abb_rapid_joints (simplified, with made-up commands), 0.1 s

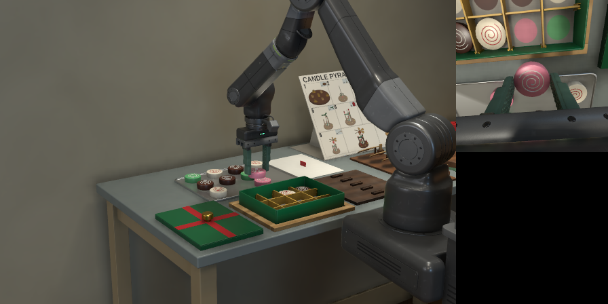R joints -22 49 84 0 47 15, 572 135 90, 1 0 -100, -12 99 0, 50. Torso joints 536. Base. Camera -1036 982 685, 87 -41 -29, -43 -90 -1
MoveAbsJ [-21.8,49.2,83.6,-0.1,46.9,14.8], v10, fine, tool0;
g_MoveTo 49.8;
Set_torso [535.8];
Set_base [0.0,0.0,0.0];

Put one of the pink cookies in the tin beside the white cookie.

MoveAbsJ [-22.7,46.2,91.4,-0.1,42.3,15.6], v400, fine, tool0;
g_MoveTo 47.6;
Set_base [-0.2,-0.1,0.0];
